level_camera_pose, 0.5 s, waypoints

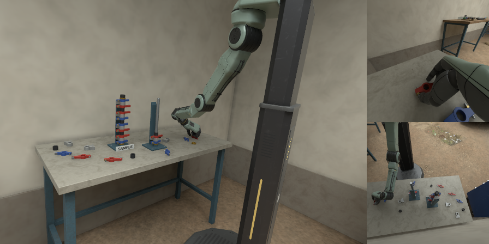R 125 441 1584, 10 82 56, 98 0 -18, 25, tips 20 26 149, 20 87 150, 8 52 89, -13 48 79. Base. Camera 1205, 2 21 98, 100 -9 0
R531610646510582556598500482025t500500500i500500500m500500500r500500500 B500500500

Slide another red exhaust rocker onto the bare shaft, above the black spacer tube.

R531612646509582557599500484022t500503500i500496500
